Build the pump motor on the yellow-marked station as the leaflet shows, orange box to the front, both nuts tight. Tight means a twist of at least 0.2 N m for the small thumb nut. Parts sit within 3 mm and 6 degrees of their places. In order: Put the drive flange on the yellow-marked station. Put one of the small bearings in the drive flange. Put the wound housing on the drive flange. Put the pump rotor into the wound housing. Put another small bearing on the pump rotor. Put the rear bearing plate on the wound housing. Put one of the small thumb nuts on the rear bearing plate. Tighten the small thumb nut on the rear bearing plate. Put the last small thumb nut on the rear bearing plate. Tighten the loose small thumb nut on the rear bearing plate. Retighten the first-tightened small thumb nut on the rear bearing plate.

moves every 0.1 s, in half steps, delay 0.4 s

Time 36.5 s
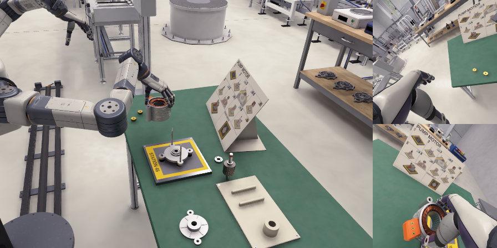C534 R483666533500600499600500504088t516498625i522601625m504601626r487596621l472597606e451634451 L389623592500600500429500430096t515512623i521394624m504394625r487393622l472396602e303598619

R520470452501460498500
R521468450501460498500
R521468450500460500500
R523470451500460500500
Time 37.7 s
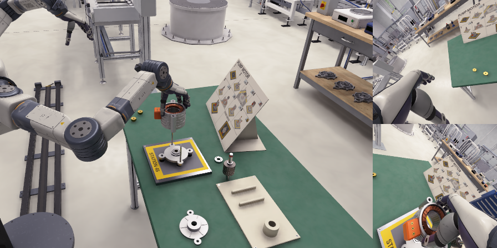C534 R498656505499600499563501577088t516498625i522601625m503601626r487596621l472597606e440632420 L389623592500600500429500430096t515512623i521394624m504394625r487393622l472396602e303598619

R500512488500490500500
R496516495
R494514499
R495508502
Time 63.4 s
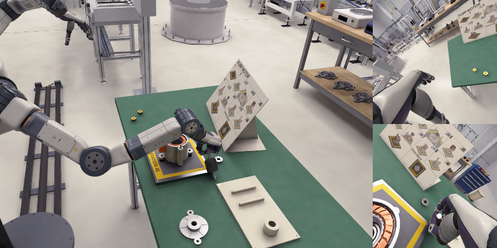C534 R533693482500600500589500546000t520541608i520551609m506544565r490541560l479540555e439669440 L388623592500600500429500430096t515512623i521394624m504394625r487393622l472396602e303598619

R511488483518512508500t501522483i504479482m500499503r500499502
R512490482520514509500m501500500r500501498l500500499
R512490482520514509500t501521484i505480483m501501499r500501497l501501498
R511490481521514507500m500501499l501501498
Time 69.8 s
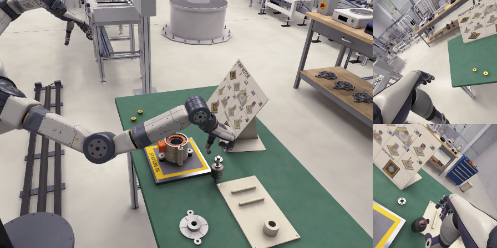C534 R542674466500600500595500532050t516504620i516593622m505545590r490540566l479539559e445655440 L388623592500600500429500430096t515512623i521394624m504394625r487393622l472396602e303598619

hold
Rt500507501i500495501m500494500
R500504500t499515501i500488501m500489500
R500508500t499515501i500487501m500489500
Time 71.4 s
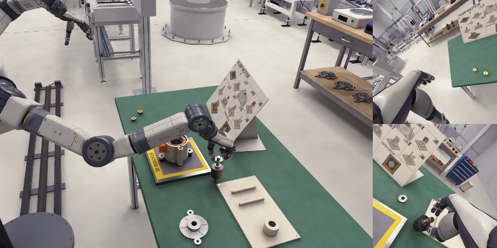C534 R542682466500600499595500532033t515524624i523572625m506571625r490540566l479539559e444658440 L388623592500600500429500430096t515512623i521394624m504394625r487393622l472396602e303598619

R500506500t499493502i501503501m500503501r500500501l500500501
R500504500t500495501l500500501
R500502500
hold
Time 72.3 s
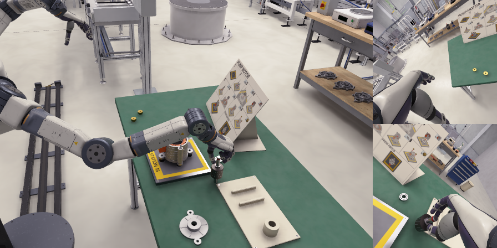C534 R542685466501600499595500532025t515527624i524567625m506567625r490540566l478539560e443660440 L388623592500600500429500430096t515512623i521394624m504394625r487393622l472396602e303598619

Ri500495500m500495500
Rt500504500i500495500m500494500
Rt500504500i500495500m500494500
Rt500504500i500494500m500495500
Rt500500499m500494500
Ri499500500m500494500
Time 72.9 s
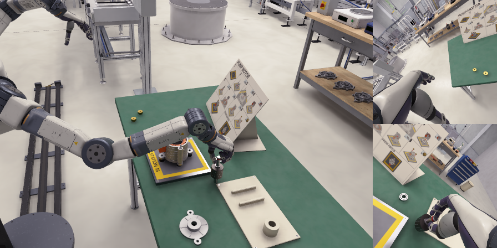C534 R542685466501600499595500532015t515532624i524562625m506562625r490540566l478539560e443660440 L388623592500600500429500430096t515512623i521394624m504394625r487393622l472396602e303598619

Rt500503499i499497499m500499499
Rt501512497i499494498m500498498r500500499l501500499
Rt502518495i499491497m500495497r500500497l501500497
Ri498490497m499494497
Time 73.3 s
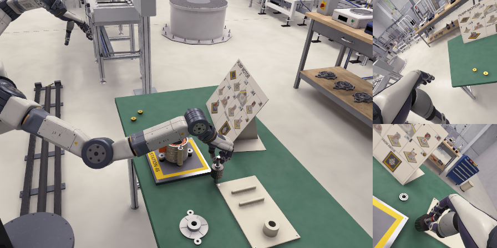C534 R542685466501600499595500532009t515533625i524557626m506555626r490540566l478539560e443660440 L388623592500600500429500430096t515512623i521394624m504394625r487393622l472396602e303598619

Rt501515495r500500497l501500497
Ri497489496r500500497l501500497
hold
Rt501515495r500500497l500500498
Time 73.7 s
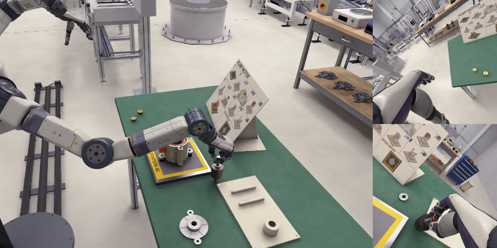C534 R542685466501600499595500532005t515535624i525557626m506554625r490540564l479539558e443660440 L388623592500600500429500430096t515512623i521394624m504394625r487393622l472396602e303598619

hold
Rt502516495i497489496r500501497l500501498
R500494500l500501498
R500490500t502516494i497488495
R500484500r500501499l500501499
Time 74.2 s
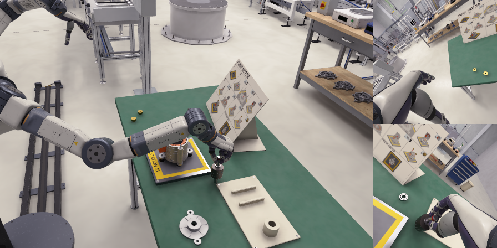C534 R542685466501600499595500532004t515536624i524557626m505553624r490540560l479539554e443660440 L388623592500600500429500430096t515512623i521394624m504394625r487393622l472396602e303598619

R500476500t502518493i497486494m500495497
R498470499t502520492i497485494m500494497r499501499l500501499
R497472501r499501499
R497478501
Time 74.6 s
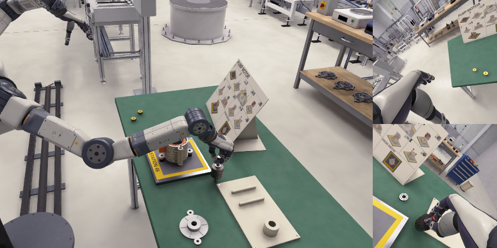C534 R542685466500600499595500532004t515536624i524558626m505553625r490541557l479540552e443659440 L388623592500600500429500430096t515512623i521394624m504394625r487393622l472396602e303598619

Rr500502499
hold
hold
hold
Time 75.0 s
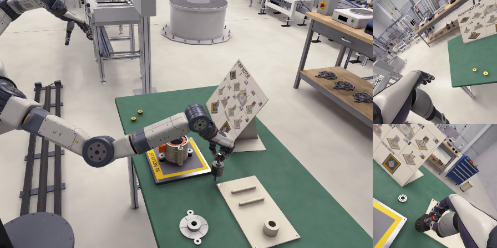C534 R543681466500600499595500532004t515537624i524557626m505553625r490542556l478542551e444658440 L388623592500600500429500430096t515512623i521394624m504394625r487393622l472396602e303598619

hold
hold
R497492501
hold
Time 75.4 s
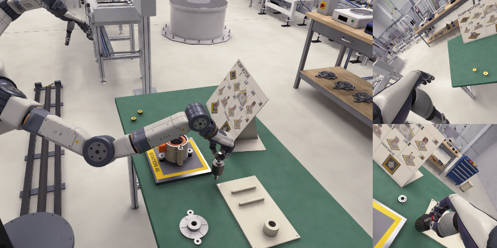C534 R543680466500600499595500532004t515537624i524557626m505553625r490543556l478542551e444657440 L388623592500600500429500430096t515512623i521394624m504394625r487393622l472396602e303598619

hold
hold
R497486501
R497478501
R497468501
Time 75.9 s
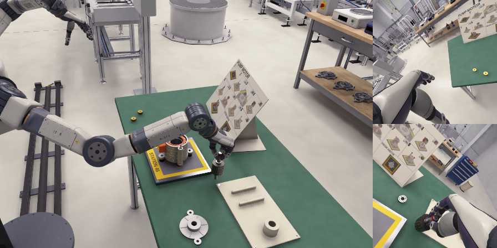C534 R543680466500600499595500532004t515537624i524557626m505553625r490543556l478542551e444657440 L388623592500600500429500430096t515512623i521394624m504394625r487393622l472396602e303598619

R497464501
R497458501
R495454502
R487446507500498500500
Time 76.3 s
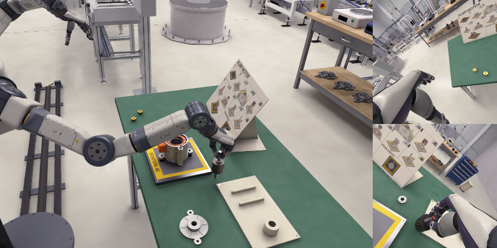C534 R542678466500600499595500532004t515537624i524557626m505553625r490543556l478542551e444657440 L388623592500600500429500430096t515512623i521394624m504394625r487393622l472396602e303598619

R478442515500496500500
R462440527501492498500
R445442538501490498500
R430448548503488499500
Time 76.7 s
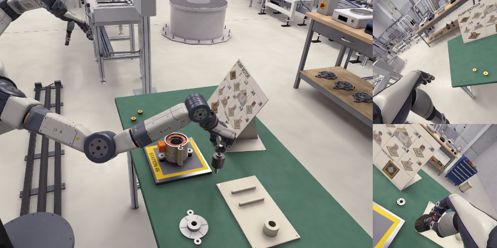C534 R542671466500600499595500532004t515537624i524557626m505553625r490543556l478542551e445654441 L388623592500600500429500430096t515512623i521394624m504394625r487393622l472396602e303598619

R425454552503486499500t501519493i497484494
R423456556502486501500
R422458558500486500500
R422460558502486501500e494508494
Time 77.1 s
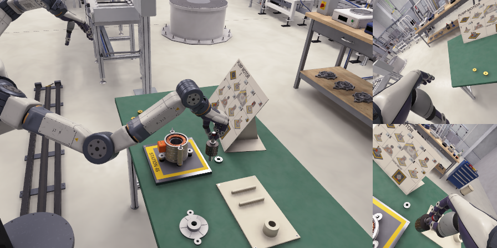C534 R534660472502600500593499537004t515537624i524557626m505553625r490543556l478542551e445653439 L388623592500600500429500430096t515512623i521394624m504394625r487393622l472396602e303598619

R424464554503486499500t505521492i495488495m500491495
R432468549503486499500
R439476544502488501500
R450488536502490501500
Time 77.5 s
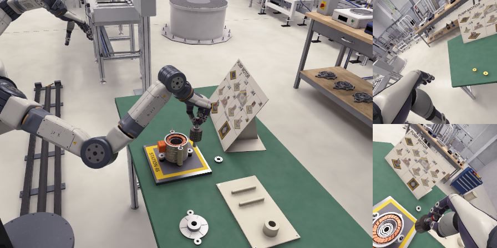C534 R519653483503600500589497546002t513537624i526556626m505553625r490543556l478542551e444657437 L388623592500600500429500430096t515512623i521394624m504394625r487393622l472396602e303598619

R461500529t502520492i497484494m500493496
R477514517500496500500m500496498
R490522506
R497522501
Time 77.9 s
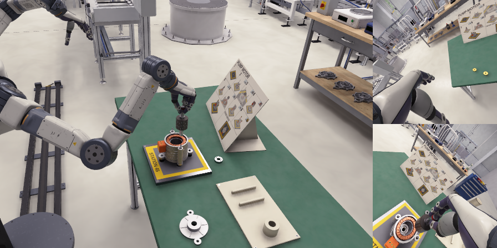C534 R506648492503600502584496553002t514538624i524558627m505551624r490543556l478542551e443658437 L388623592500600500429500430096t515512623i521394624m504394625r487393622l472396602e303598619

R498518499t504519493i494485495m500495498
R498510499
hold
R497494501
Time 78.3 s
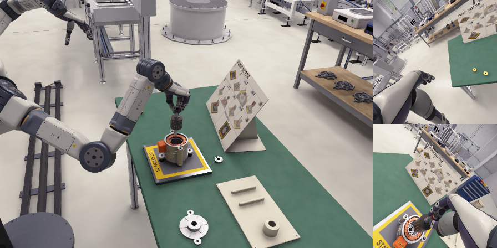C534 R502652495503600502583496555000t513540623i527557626m505549623r490543556l478542551e442661437 L388623592500600500429500430096t515512623i521394624m504394625r487393622l472396602e303598619

Rt503518492i495481493
hold
hold
R498504495510500503500
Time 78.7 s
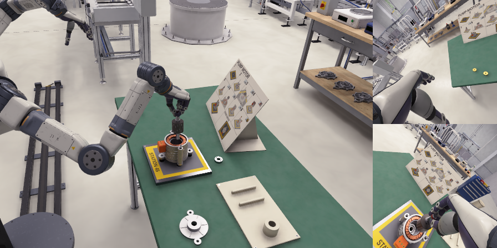C534 R502654495503600502583496556000t514541623i525560628m505548623r490543556l478542551e441663436 L388623592500600500429500430096t515512623i521394624m504394625r487393622l472396602e303598619

R496516491518500505500
R496530491518500505500
R497536494512500502500
R499534497t501518492i496481493
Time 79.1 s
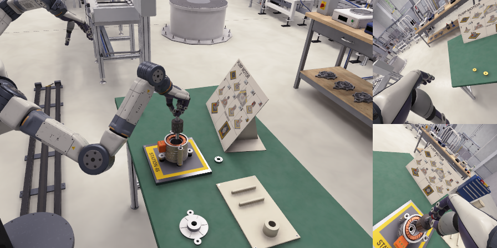C534 R502654495503600503583496556000t514541623i525560628m505548623r490543556l478542551e441663436 L388623592500600500429500430096t515512623i521394624m504394625r487393622l472396602e303598619

R498526499
R497512501
R497500501i494484494m500495497
Rt504519493i494484494
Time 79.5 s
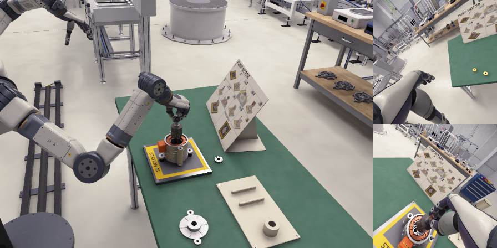C534 R502661494499599513583493555000t515541623i525560628m505547623r490543556l478542551e437669434 L388623592500600500429500430096t515512623i521394624m504394625r487393622l472396602e303598619

hold
hold
hold
R498504499501500498500
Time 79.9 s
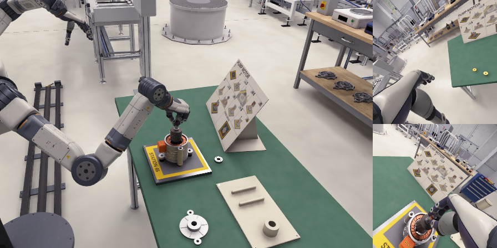C534 R502665494500599513583493555000t514541623i527559627m506548623r490543556l478542551e435671433 L388623592500600500429500430096t515512623i521394624m504394625r487393622l472396602e303598619

R498514499503500495500
R498522499
R498522499
R498524499
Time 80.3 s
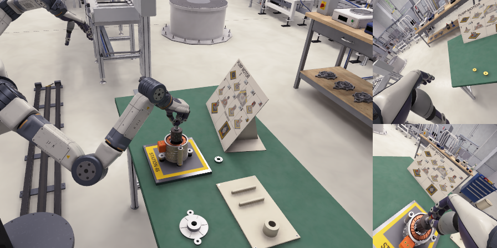C534 R502665494500599513583493555000t514541624i527559627m506548623r490543556l478542551e435671433 L388623592500600500429500430096t515512623i521394624m504394625r487393622l472396602e303598619

R497522501
R498518499
R498512499501500498500
R498506499
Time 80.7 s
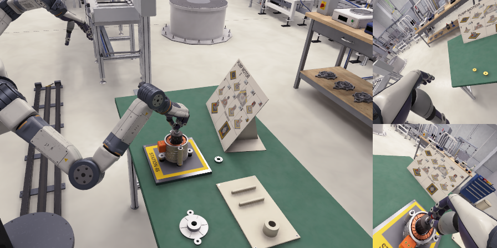C534 R502669494502599514583491555000t514541624i527559627m506548623r490543556l478542551e433675432 L388623592500600500429500430096t515512623i521394624m504394625r487393622l472396602e303598619

hold
hold
R497504501
R497512501
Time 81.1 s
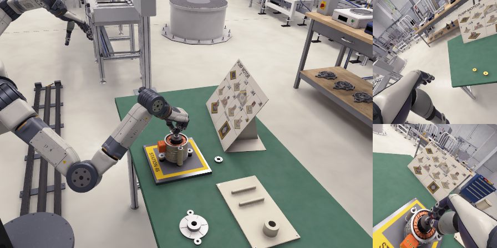C534 R502674494502599514583490555000t514541624i527559627m506548623r490543556l478542551e431677431 L388623592500600500429500430096t515512623i521394624m504394625r487393622l472396602e303598619

R498518499
R498516499
R498514499
R500510500t502519492
hold
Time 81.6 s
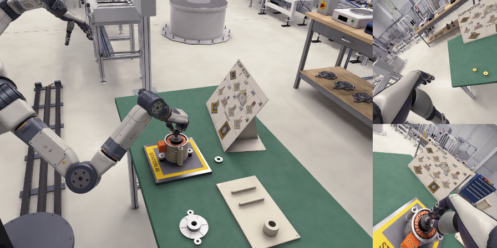C534 R502676494502599514583490555000t514541624i527559627m506548623r490543556l478542551e430678431 L388623592500600500429500430096t515512623i521394624m504394625r487393622l472396602e303598619

hold
hold
hold
R497504501t501510496i497491497m500498499
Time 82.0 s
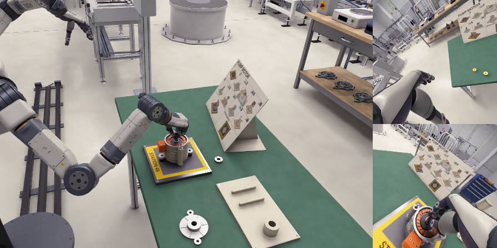C534 R502680494502599515583490555000t514541624i527559627m506547622r490543556l478542551e428680431 L388623592500600500429500430096t515512623i521394624m504394625r487393622l472396602e303598619

Rt500501500i500499500m500500501
Rt500498500i500502500m500502500
Rt500496500i500504500m500504500
Rt500490500i500511499m500513501r500499502l500499501
Rt500478501i496520497m500530502r500496504l501497503
